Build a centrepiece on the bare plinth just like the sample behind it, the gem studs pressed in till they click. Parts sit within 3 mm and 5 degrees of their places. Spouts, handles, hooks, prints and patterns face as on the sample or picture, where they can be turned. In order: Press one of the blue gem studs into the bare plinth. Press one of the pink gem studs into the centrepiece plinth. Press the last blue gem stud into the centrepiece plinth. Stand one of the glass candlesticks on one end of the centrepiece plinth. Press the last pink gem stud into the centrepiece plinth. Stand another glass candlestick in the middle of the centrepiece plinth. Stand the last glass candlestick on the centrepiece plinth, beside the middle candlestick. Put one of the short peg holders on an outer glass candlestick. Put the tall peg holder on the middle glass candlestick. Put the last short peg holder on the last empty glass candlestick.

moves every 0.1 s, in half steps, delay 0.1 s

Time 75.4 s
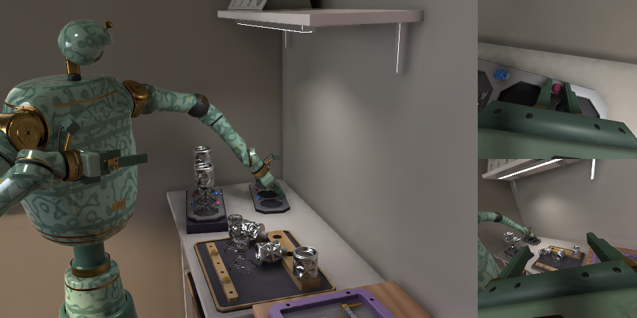C517 R438582524575509566566488426110e338617497 L541689728563577509514500401021e458594727

hold
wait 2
L502520501
L502510501
L500502500
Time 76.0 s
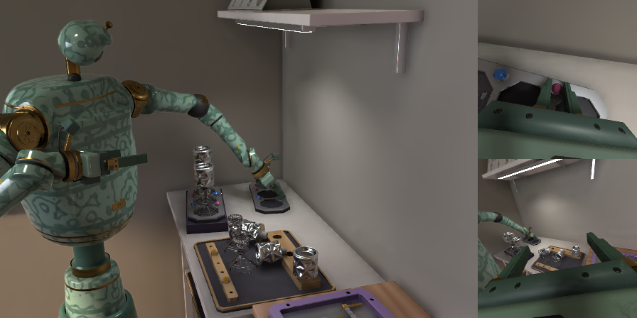C517 R438582524575509566566489426110e338617497 L541689728562578508514500401021e458593727

L500494500
hold
hold
hold
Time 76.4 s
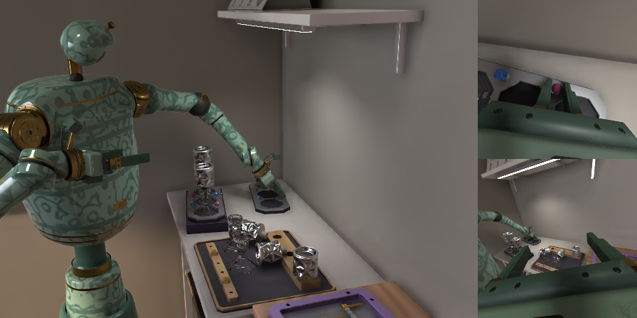C517 R439582525575509566566489426110e338617497 L541689728561579508513500401021e458592728

hold
hold
L500486500
L498474499
L498470499
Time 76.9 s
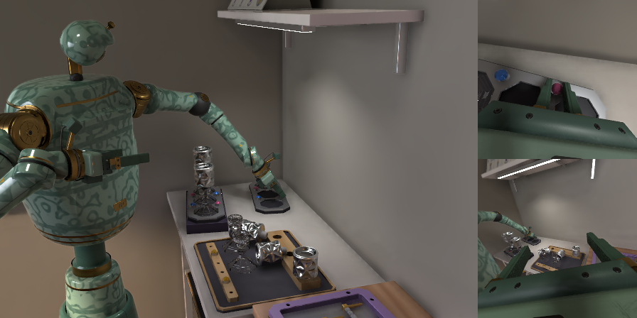C517 R439582525575509566566489426110e338617497 L541687728561578508513500401021e458590729

L497474501
L500484500
hold
hold
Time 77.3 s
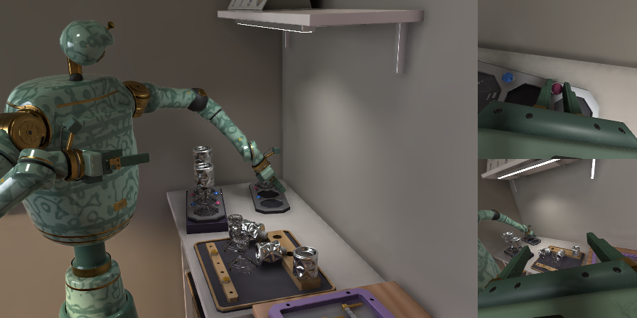C517 R439582525575509566566489426110e338617497 L541683728561579508513500401021e456588730

hold
L498516499
L498530499
L500532500
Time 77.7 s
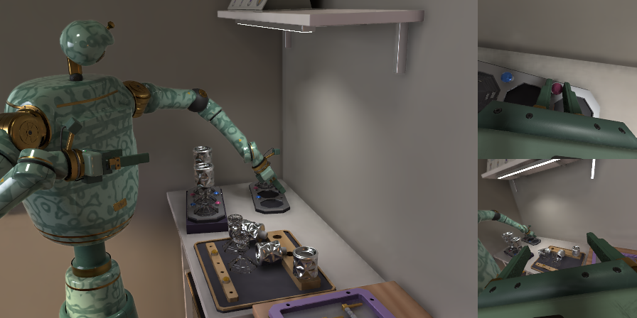C517 R438582525575509566566489426110e338617497 L541686728561579508513500401021e457590729

L499526502
L499522502
L500520500
L502524501
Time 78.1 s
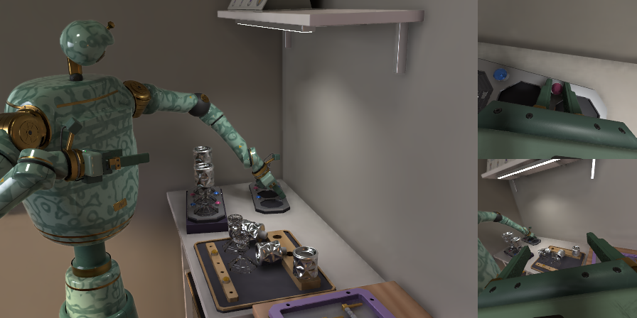C517 R438582525575509566566488426110e338617497 L541689728562578508513500401021e458593727

L502532501
L502534501
hold
hold
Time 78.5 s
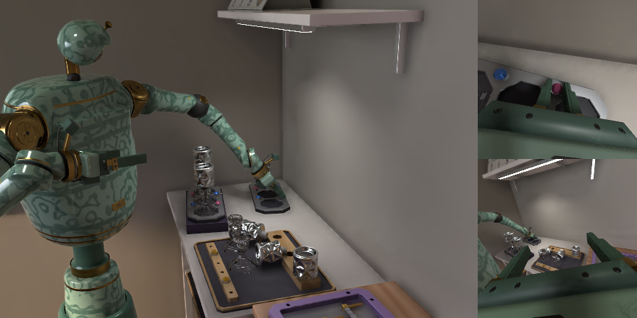C517 R437582524575509566566489426110e338617497 L541689728563577509514500401021e458594727

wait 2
L500518500
L500506500500500506512
L498502499
hold
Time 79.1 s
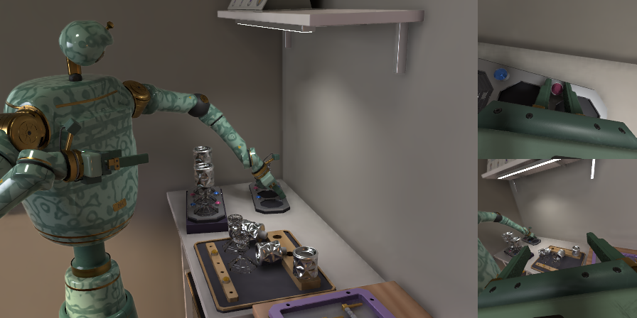C517 R439582525575509566566489426110e338617497 L541689728561579509514500401033e458592727

L499502496
hold
hold
hold
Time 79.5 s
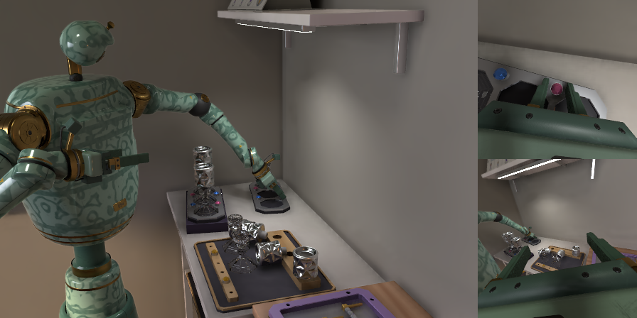C517 R438582525575509566566488426110e338617497 L541689728561579508514500401033e459593727

hold
L500500500
L500492500
L501482498
L499478497
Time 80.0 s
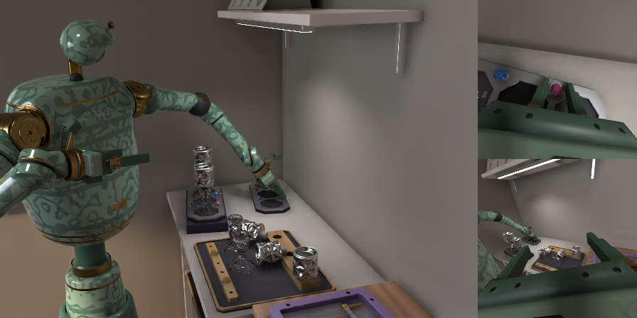C517 R439582525575509566566489426110e338617497 L541688728561579509514500401033e458591728

L499480497
hold
L500496500
hold
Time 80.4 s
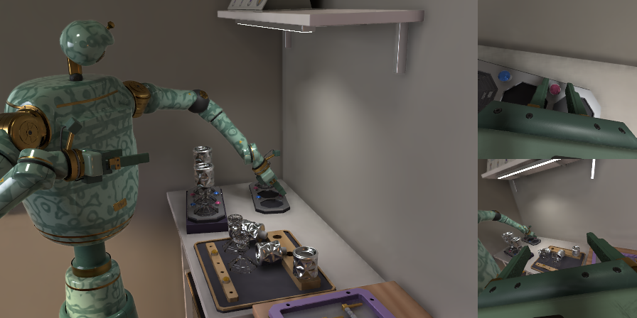C517 R439582525575509566566489426110e338617497 L541685727561579509514500401033e457590729

L500500500500500500467
hold
hold
hold
hold
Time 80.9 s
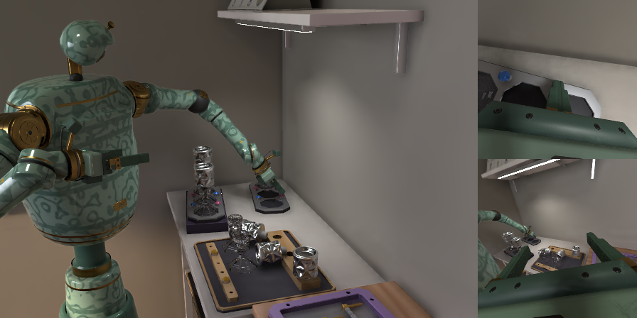C517 R439582525575509566566489426110e338617497 L541685727561579509514500401000e458590729

L498504499
L500512500
L500520500
L502528501
L502536501
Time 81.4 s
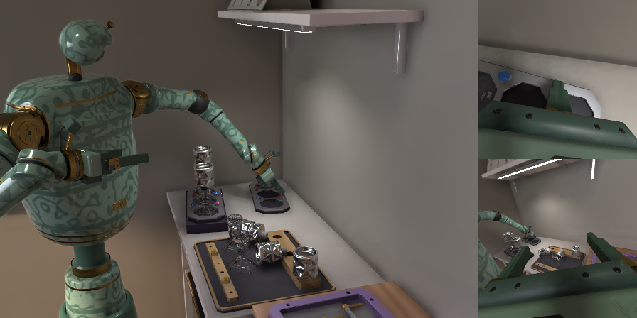C517 R438582524575509566566488426110e338617497 L541686727562578509514500401000e458591728

L502542501
L502544501
L502540501
L499528502
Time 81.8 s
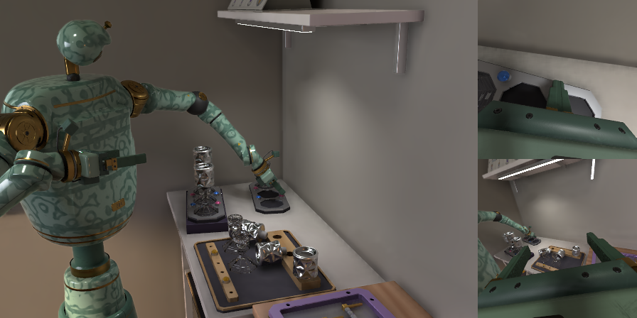C517 R437582524575509566566488426110e338617497 L541686727563577509514500401000e458592728

L497514501
L498510499
hold
hold
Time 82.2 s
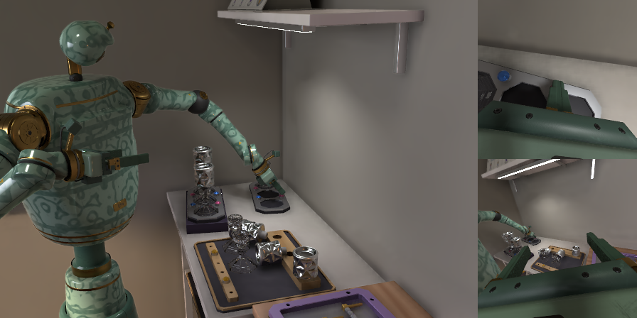C517 R438582525575509566566489426110e338617497 L541686727561578509514500401000e458590729

hold
L500498500499500502510
L500486500499500502540
L500474500500500500540
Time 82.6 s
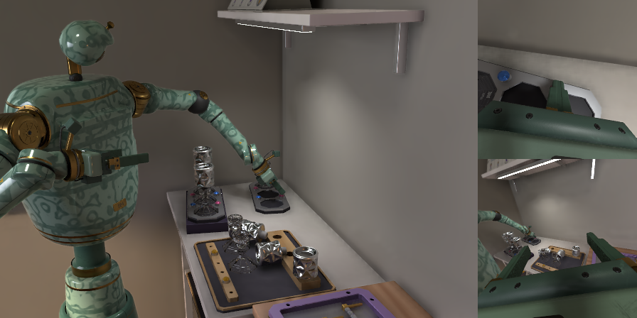C517 R439582525575509566566489426110e338617497 L541685727561579509514500401022e457589729

L500470500500500500530
L500480500
hold
L500500500
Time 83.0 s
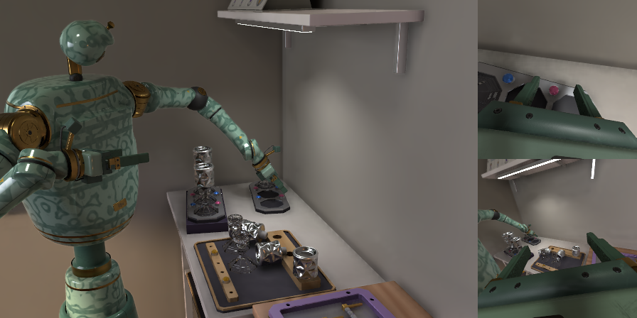C517 R438582525575509566566489426110e338617497 L541681727561579509514500401067e456587730

hold
hold
hold
hold
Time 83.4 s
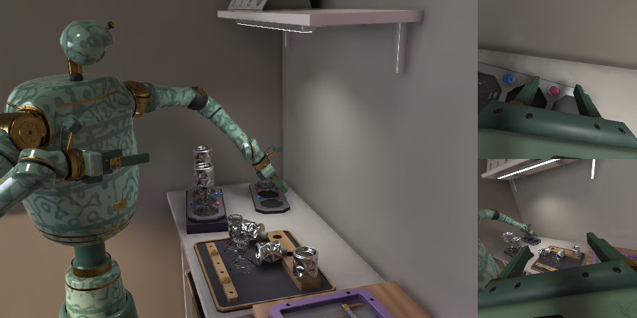C517 R439582525575509566566489426110e338617497 L541681727561579509514500401067e456587730

L494492481500504500500
L487482459500508500500
L478470431500510500500
L472464410499514502500
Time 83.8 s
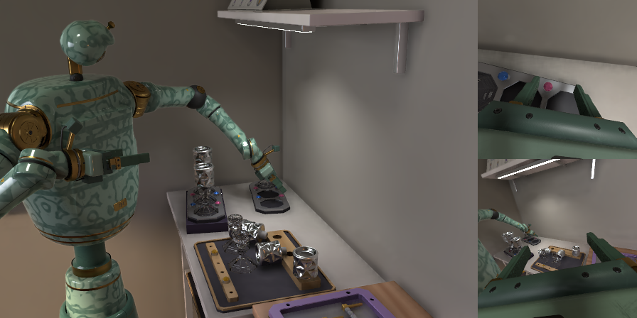C517 R439582525575509566566489426110e338617497 L539678722561579507510500401067e455586732

L469460400499516502500
L469458396499516502500
L467458395501516503500
L468458393501518503500
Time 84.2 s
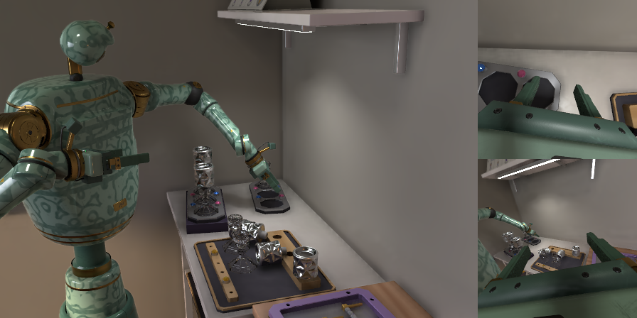C517 R439582525575509566566489426110e338617497 L532669698561580500498501400067e452582734

L468458393499518502500
L468460393499518502500
L468462393499516502500
L466466392499516502500e529502478
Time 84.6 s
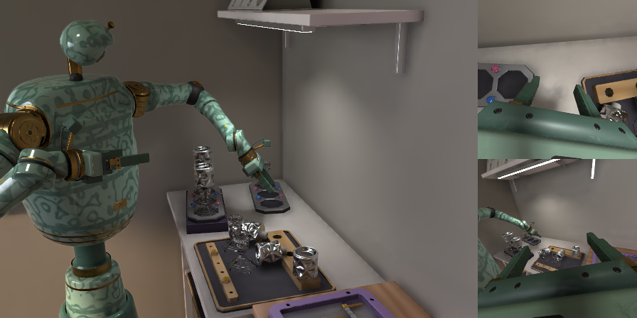C517 R439582525575509566566489426110e338617497 L525660676559580492486501401067e455583732

L466470391499518502500
L466474391499518502500
L465480388501518503500
L465482388499518502500
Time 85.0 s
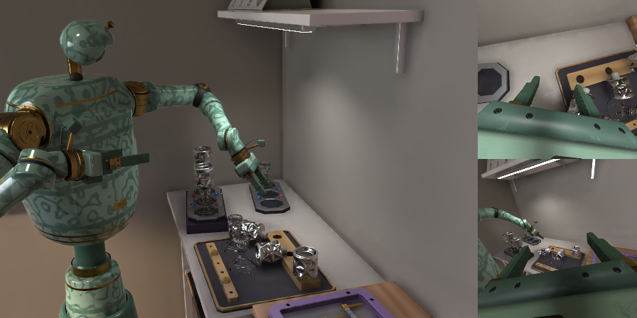C517 R439582525575509566566489426110e338617497 L519655656557581486475501403067e460584727

L465486388499518502500
L465490390499518502500e551512433
L463492387499518502500
L463494387501518503500
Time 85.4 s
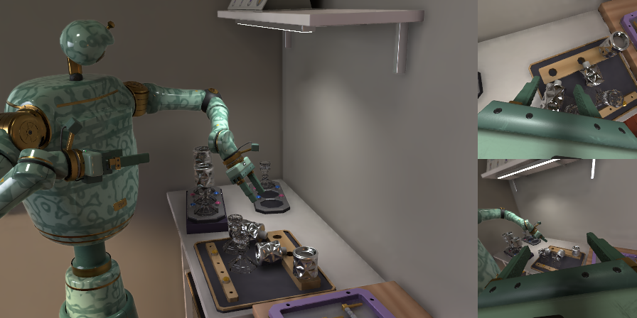C517 R439582525575509566566489426110e338617497 L511653630553582478461501408067e473588711

L463496387501518503500
L465496388499518502500
L465496390499518502500
L465502394499516502500
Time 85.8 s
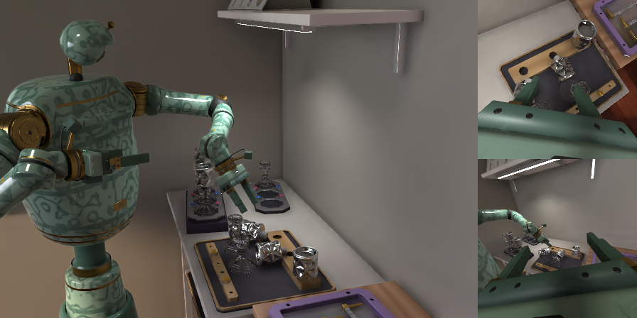C517 R439582525575509566566489426110e338617497 L505652610550582473451500413067e480590697

L471524420499512502500
L482544449500508500500
L493546478
L498534495498502499500
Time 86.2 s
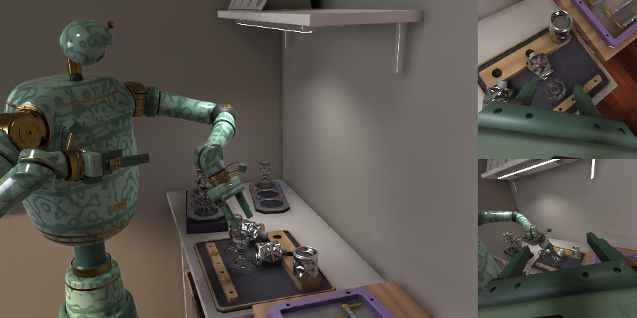C517 R439582525575509566566489426110e338617497 L500659594547583470445501417067e483596681

L499518502
hold
hold
hold
hold
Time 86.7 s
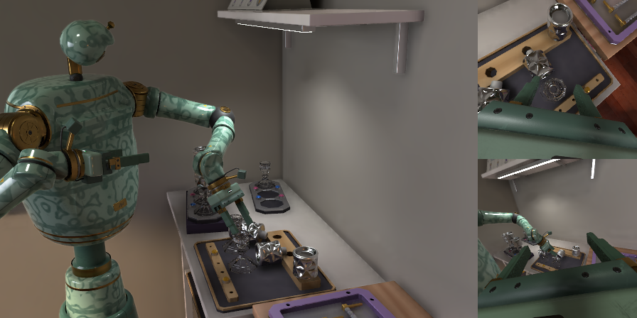C517 R439582525575509566566489426110e338617497 L500661594547583469444500417067e482598681

hold
L499516502
L499534502500502500500
L499540502
L499534502
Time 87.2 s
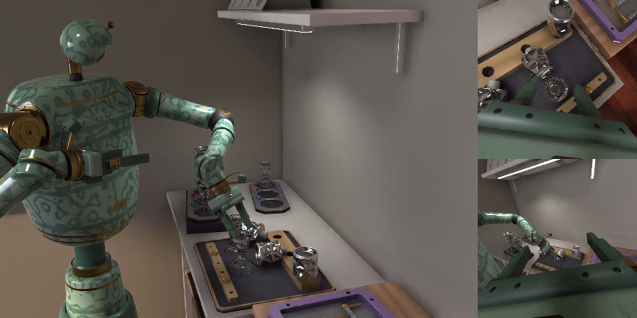C517 R439582525575509566566489426110e338617497 L500667595546583469444500417067e482600681

L498520499
hold
L500500500
hold
L499498502500500500460
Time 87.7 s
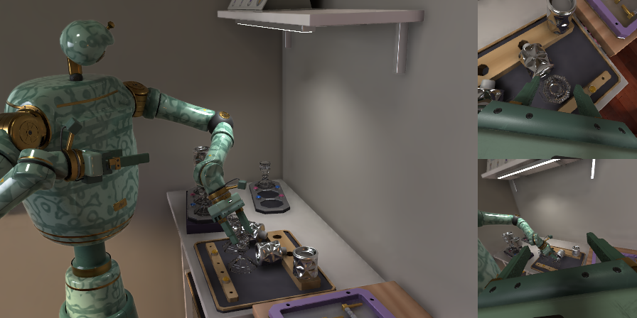C517 R439582525575509566566489426110e338617497 L500669594547583468444500417067e481602680

L499498502500500500460
L500498500500500500460
L500500500500500500490
L500500500500500500490
L500500500500500500490
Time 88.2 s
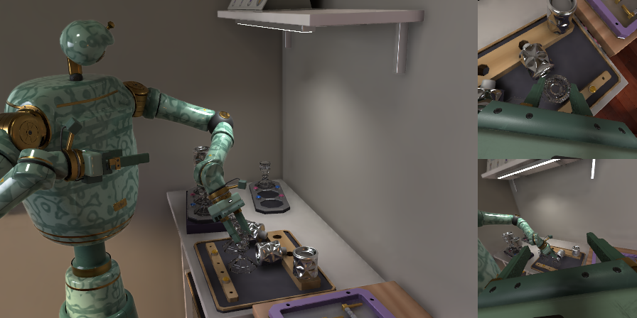C517 R439582525575509566566489426110e338617497 L500669595546583468444500417046e481602681

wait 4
L496482501
L490460499
L484438497
L479426495e512460496
L482412496
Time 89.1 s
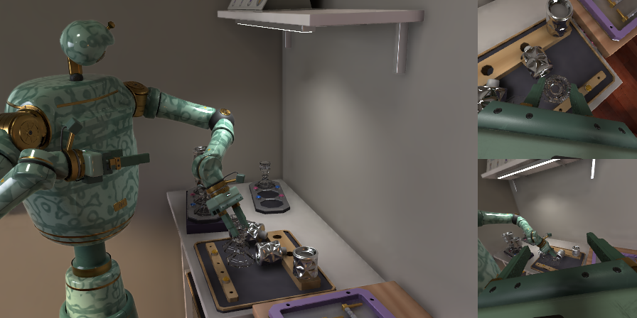C517 R439582525575509566566489426110e338617497 L497661594546583468444500417046e483596681

L489404500500498500500
L501406522500492500500
L511414548500486500500
L517436578500478500500
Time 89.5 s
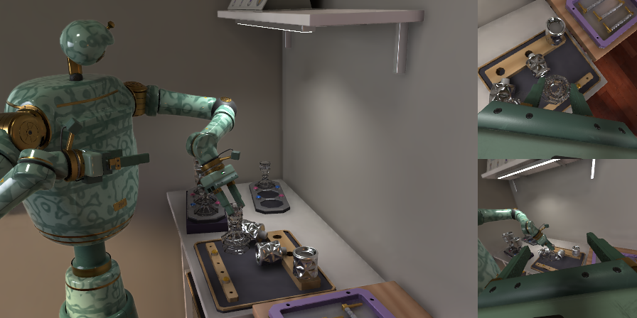C517 R439582524575509566566489426110e338617497 L496642597547583470447500416046e484586685

L520456598500470500500
L523468608500466500500
L525470610500466500500
L523470610500468500500
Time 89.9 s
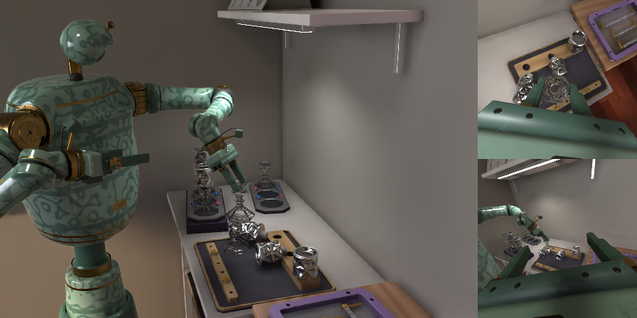C517 R439582525575509566566489426110e338617497 L499634614552583478462500408046e481581697

L523468610501466498500
L522472612503466499500
L522474612502466501500
L524480612500466500500
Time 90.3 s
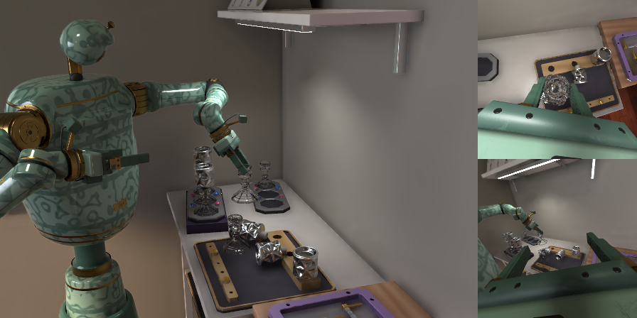C517 R439582525575509566566489426110e338617497 L505627639556583493487500401046e470577717

L523488614500466500500
L521496615500466500500
L521502615503466499500
L520510613503466499500
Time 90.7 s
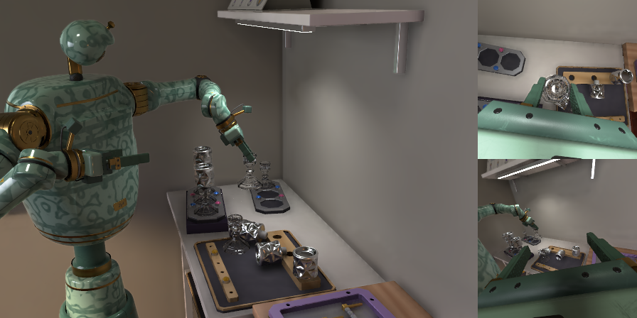C517 R439582525575509566566489426110e338617497 L509626663555583506511499401046e458576730

L520520611500466500500
L519526608500466500500
L517532608500468500500
L518538604501468498500
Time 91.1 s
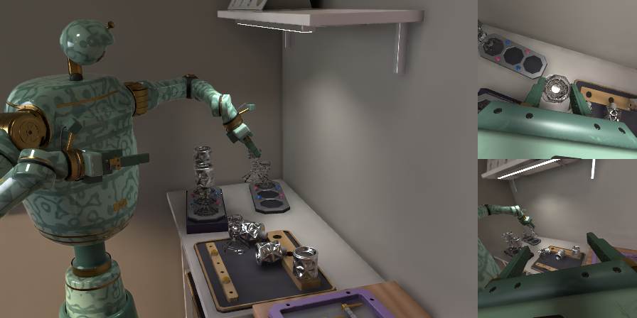C517 R439582525575509566566489426110e338617497 L514630685552583519534500406046e447576738

L517542603503468499500
L515542601502470501500
L517542602500470500500
L517542602500470500500
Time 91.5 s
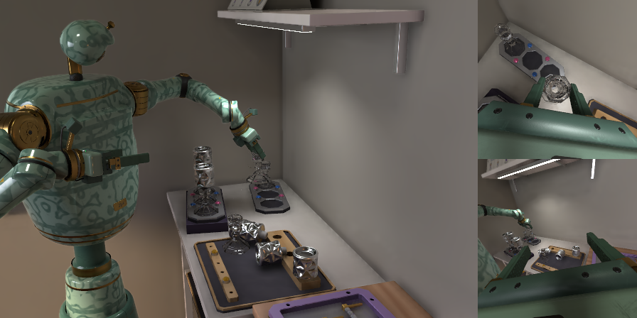C517 R439582525575509566566489426110e338617497 L517639707547583530554500416046e442575740

Re500500500 L515544601500470500500e492508504
L514546598500470500500
L514548588501472498500
L508554562502482501500
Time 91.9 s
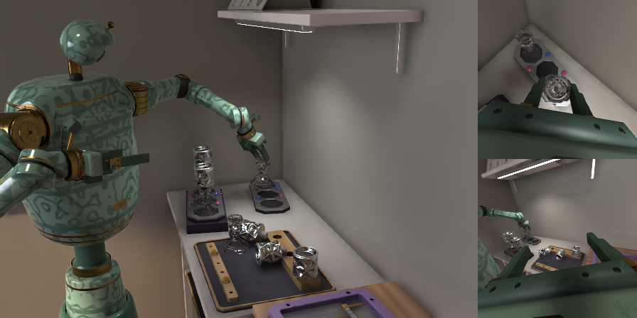C517 R439582525575509566566489426110e338617497 L520648725540583538569500428046e441576741

L506554532502490501500
L502544511
L499530502
L498514499
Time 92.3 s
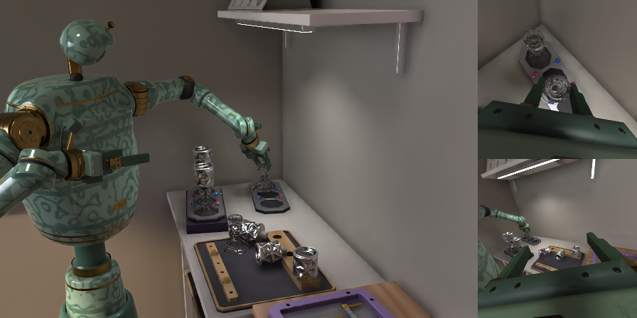C517 R439582525575509566566489426110e338617497 L522660735536583543576500435046e446578738

hold
hold
hold
hold
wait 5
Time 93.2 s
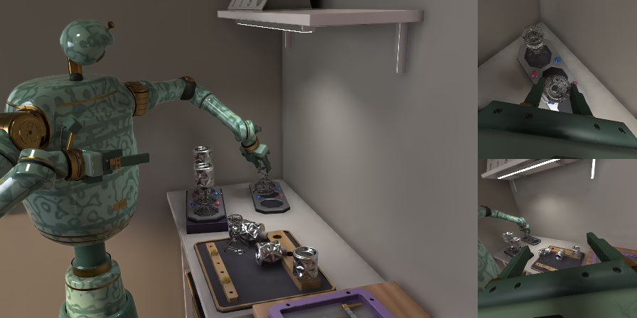C517 R439582525575509566566489426110e338617497 L522661734536583543576500435046e446578738

hold
L512498513
L526502528
L529512533
L522520527
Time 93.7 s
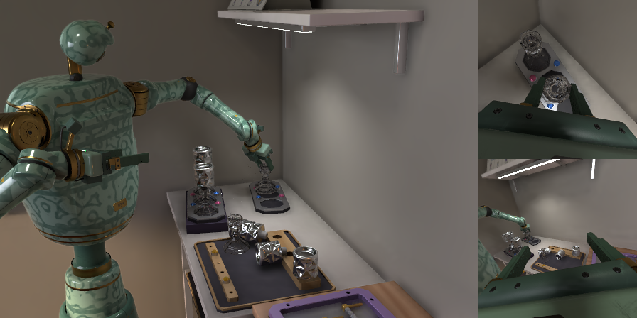C517 R439582525575509566566489426110e338617497 L525662738536583542576500435046e447579738

L512524515
L502522505
L498520499
L498516499
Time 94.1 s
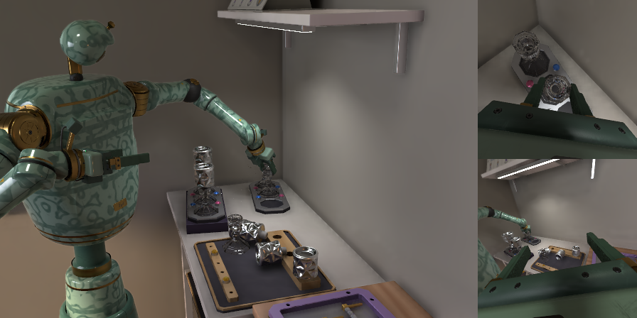C517 R439582525575509566566489426110e338617497 L528667741536583543576500435046e451580735

hold
L500504500
hold
L500504500500500500500
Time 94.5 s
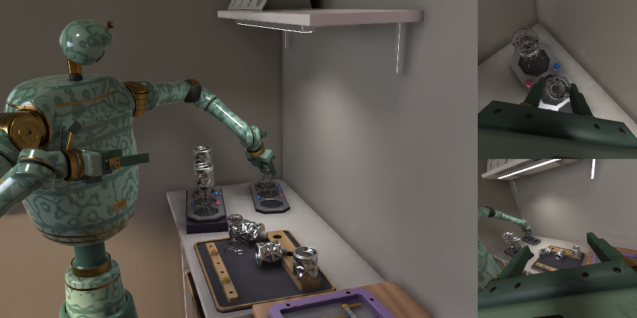C517 R438582525575509566566489426110e338617497 L527668741537583542576500435046e451581735

hold
hold
L500504500500500500514
hold
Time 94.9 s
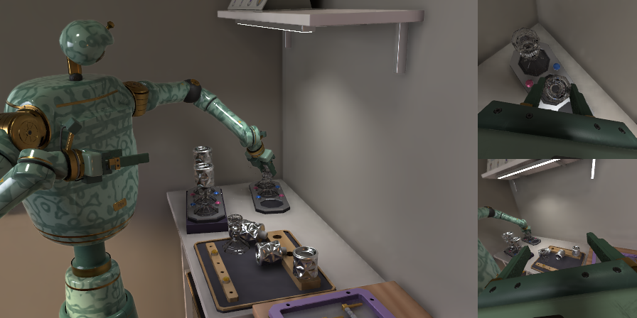C517 R438582525575509566566489426110e338617497 L527669741537583542576499435060e451581735

hold
L500498500
hold
hold
